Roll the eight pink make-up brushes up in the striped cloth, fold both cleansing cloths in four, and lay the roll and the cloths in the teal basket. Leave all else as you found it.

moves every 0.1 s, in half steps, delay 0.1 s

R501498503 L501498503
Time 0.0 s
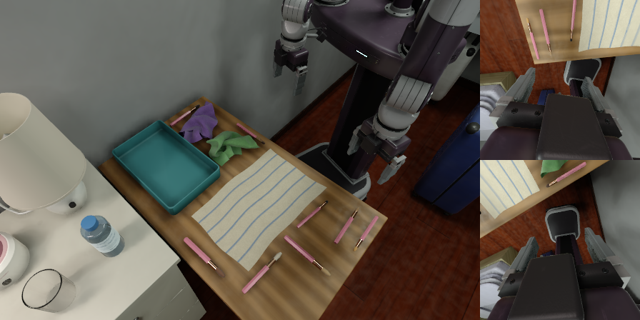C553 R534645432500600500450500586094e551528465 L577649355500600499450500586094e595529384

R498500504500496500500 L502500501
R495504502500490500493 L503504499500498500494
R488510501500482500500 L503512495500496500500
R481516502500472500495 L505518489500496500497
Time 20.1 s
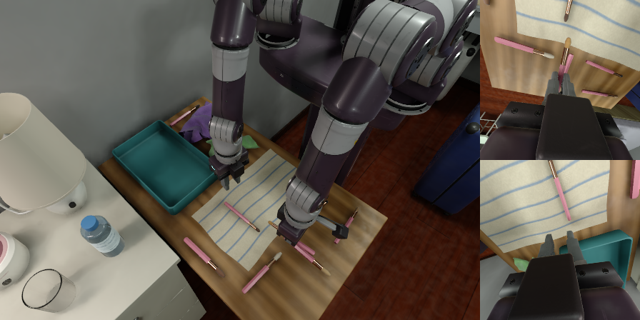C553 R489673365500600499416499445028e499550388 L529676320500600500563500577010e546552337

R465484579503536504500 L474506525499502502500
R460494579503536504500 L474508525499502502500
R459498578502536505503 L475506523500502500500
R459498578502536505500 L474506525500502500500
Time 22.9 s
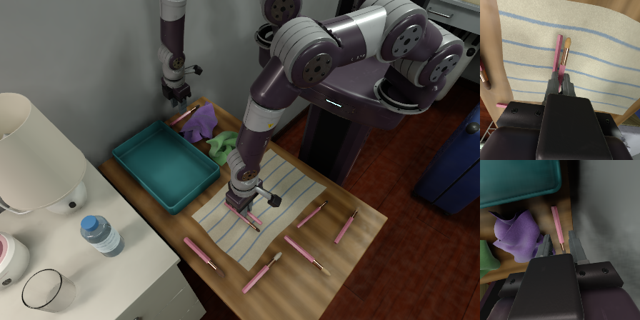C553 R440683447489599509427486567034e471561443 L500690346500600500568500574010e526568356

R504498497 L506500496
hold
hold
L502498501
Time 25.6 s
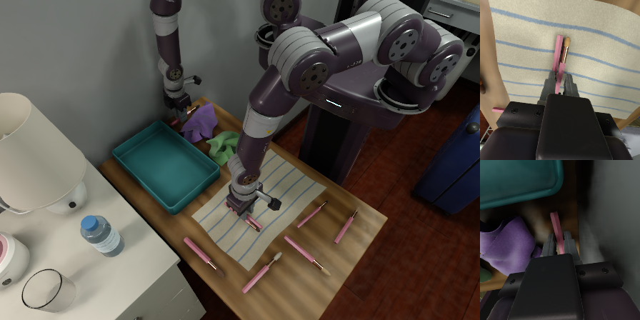C553 R439696448495600504427494568019e460571446 L501694346500600500568500574020e525572356

hold
R504498502502500501497
hold
R503498499500500500497
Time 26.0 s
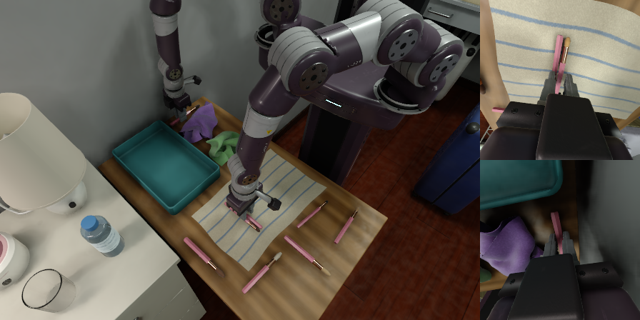C553 R440696449495600505427493568014e461571446 L501694346500600500568500574020e525572356

hold
R503498499499500502497
hold
hold
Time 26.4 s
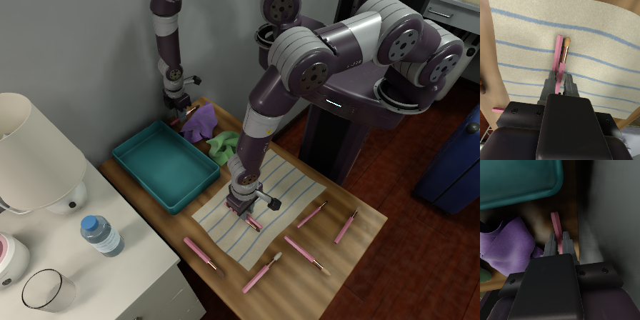C553 R439696448495600505427493568013e461571446 L501694346500600500568500574020e525572356

hold
hold
R503480499 L503492499
R505460498 L503484499
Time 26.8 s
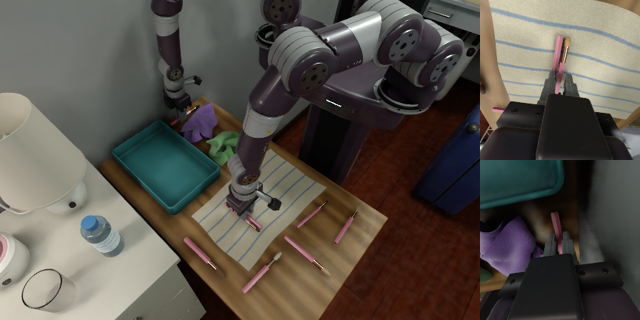C553 R440693448495600505427493568013e461570446 L500693345500600500568500574020e525571356

R506434496502500501500 L504474500
R512416490502498501500 L507468499
R527422469499490497500 L512468495
R545440446496480494500 L519472489
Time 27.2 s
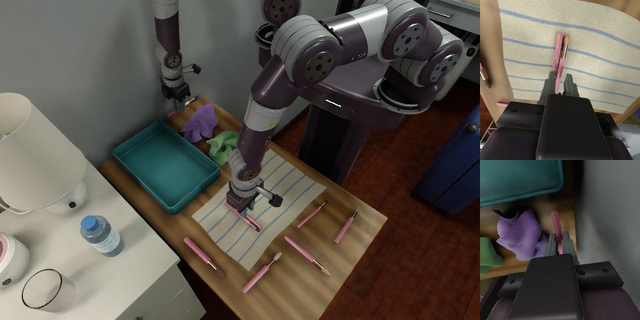C553 R443678444495600505423493564013e465555443 L502687345500600500568500574020e527566356

R554454433496472491500 L523482485
R557462426496470491500 L528488480500502500503
R558474424495468493500 L530492480
R556486425496466496500 L530494480
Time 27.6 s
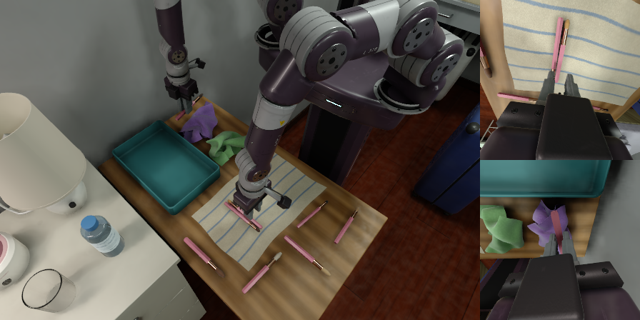C553 R453671430499600502412498548013e467545432 L507685341500600500568500573023e530562353

R552496428497464496500 L532494480
R549502429499462497500 L530494480
R548506430498462499500 L530494480
R548506430498464499500 L532494480500500500503
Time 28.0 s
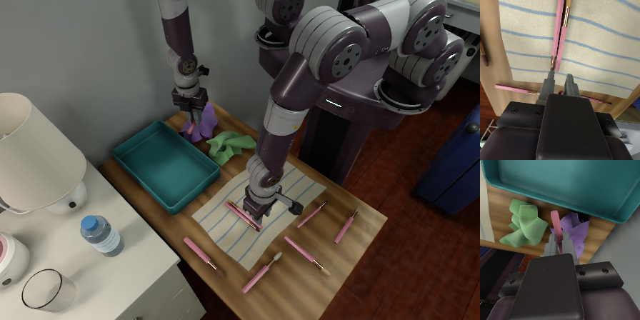C553 R462670414500600501403500523013e472544419 L513684337500600500568500573023e533560349

R548506430498464499500 L532494480
R548508430498462499500 L532494480
R546508431498462499500 L530494480
R546506431498464499500 L530494480
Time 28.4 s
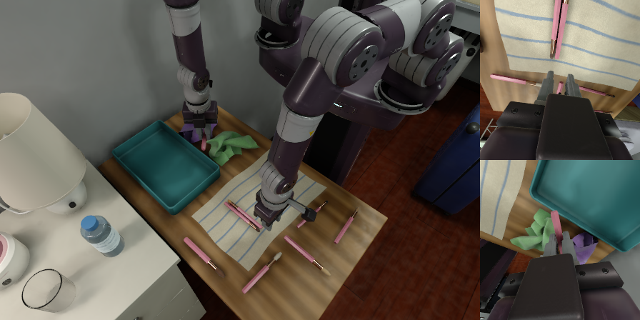C553 R472671396500600501400500492013e479545405 L520683331500600500568500573026e537559344

R545506433498464499500 L530494480
R545506433498462499500 L530494480500500500503
R546506431498464499500 L530494481
R544506430498464499500 L530494481
